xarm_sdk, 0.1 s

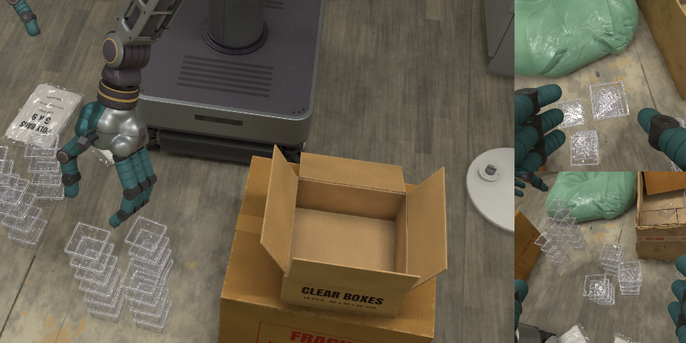R 387 -582 526, 72 31 -62, 19 -95 -24, 202, tips 0 -119 232, 37 116 235, 0 116 235, -37 116 235. L 791 -198 487, 49 -14 -86, -30 -95 -2, 105, tips 0 68 232, 37 -65 235, 0 -65 235, -37 -65 235. Camera 1604 172 1826, -58 -2 -82, -13 99 6
right.set_servo_cartesian([387.4, -581.6, 525.6, -158.5, -48.1, -5.0])
right.set_gripper_position(850)
right.move_thumb(0.0, -119.0, 232.1)
right.move_index(36.8, 116.3, 234.7)
right.move_middle(0.0, 116.4, 234.7)
right.move_ring(-36.8, 116.4, 234.7)
left.set_servo_cartesian([791.3, -198.1, 486.6, -178.6, -30.8, -18.2])
left.set_gripper_position(444)
left.move_thumb(0.0, 68.5, 232.0)
left.move_index(36.8, -65.3, 234.7)
left.move_middle(0.0, -65.3, 234.7)
left.move_ring(-36.8, -65.3, 234.7)

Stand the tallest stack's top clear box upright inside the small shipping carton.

right.set_servo_cartesian([387.0, -581.8, 525.5, -158.4, -48.3, -5.0])
left.set_servo_cartesian([803.4, -213.5, 448.3, -179.7, -36.2, -14.0])
left.set_gripper_position(447)
left.move_thumb(0.0, 68.8, 232.0)
left.move_index(36.9, -65.6, 234.8)
left.move_middle(0.0, -65.6, 234.8)
left.move_ring(-36.9, -65.6, 234.8)
